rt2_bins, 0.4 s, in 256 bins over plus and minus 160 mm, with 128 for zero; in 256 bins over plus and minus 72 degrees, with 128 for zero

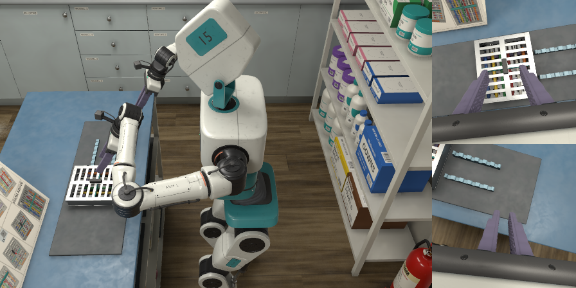R 405 -261 149, 46 7 -88, 16 -99 0, 18. L 497 49 152, 50 1 -87, 2 -100 0, 60. Base. Camera 114 1128 1299, -1 -72 -70, -100 0 2

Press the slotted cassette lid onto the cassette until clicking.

1 128 128 128 128 128 128 220 128 128 128 128 128 128 135 128 128 128
